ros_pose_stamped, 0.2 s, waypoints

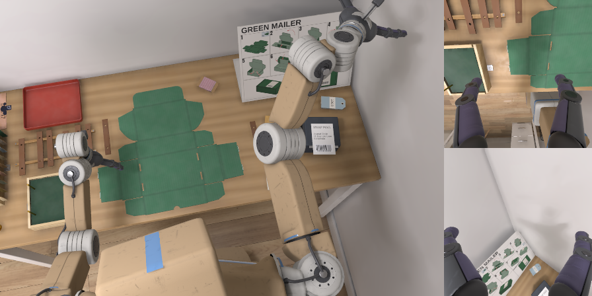R 607 -557 603, 68 -63 -36, -72 -65 -23, 126, tips 0 -101 127, 0 102 129. L 467 237 161, 0 0 -100, 0 -100 0, 126, tips 0 75 146, 0 -74 147. Base. Camera 9 -77 1438, 34 -7 -94, -18 -98 0
right_pose: {position: {x: 0.6070, y: -0.5573, z: 0.6035}, orientation: {x: 0.726, y: -0.392, z: 0.547, w: 0.140}}
right_gripper: {position: 0.1261}
right_thumb: {thumb_x: 0.0000, thumb_y: -0.1013, thumb_z: 0.1266}
right_index: {index_x: 0.0000, index_y: 0.1019, index_z: 0.1289}
left_pose: {position: {x: 0.4673, y: 0.2371, z: 0.1605}, orientation: {x: -1.000, y: 0.000, z: 0.001, w: 0.001}}
left_gripper: {position: 0.1261}
left_thumb: {thumb_x: 0.0000, thumb_y: 0.0746, thumb_z: 0.1460}
left_index: {index_x: 0.0000, index_y: -0.0741, index_z: 0.1465}
base: {forward: 0.0000, left: 0.0000, turn_left: 0.000}

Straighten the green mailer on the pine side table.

right_pose: {position: {x: 0.6261, y: -0.5213, z: 0.6376}, orientation: {x: 0.739, y: -0.257, z: 0.543, w: 0.304}}
right_thumb: {thumb_x: 0.0000, thumb_y: -0.1014, thumb_z: 0.1265}
right_index: {index_x: 0.0000, index_y: 0.1021, index_z: 0.1287}
left_pose: {position: {x: 0.4672, y: 0.2373, z: 0.1604}, orientation: {x: -1.000, y: 0.000, z: 0.001, w: 0.000}}
